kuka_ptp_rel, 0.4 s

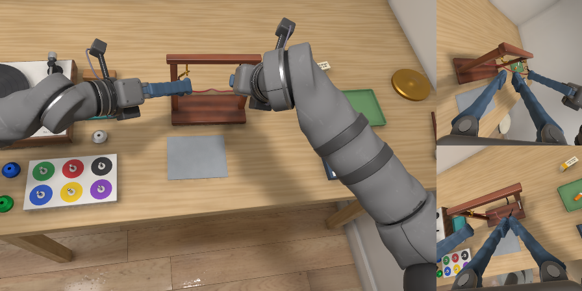R joints 73 35 -66 94 -147 90 20, 688 -128 208, 52 22 -83, 19 -97 -14, 0. L joints 56 35 -64 102 -146 40 65, 665 0 192, 64 -66 -39, -21 -64 74, 13. Camera 255 -109 750, 47 1 -88, 20 -97 10

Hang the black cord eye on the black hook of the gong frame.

R: PTP_REL {A1 -15.12, A2 3.77, A3 15.42, A4 1.55, A5 13.88, A6 -18.96, A7 1.49}
R: GRIP(2.9)
L: PTP_REL {A1 -0.36, A2 4.34, A3 1.20, A4 13.48, A5 -7.66, A6 8.77, A7 6.78}
L: GRIP(37.1)
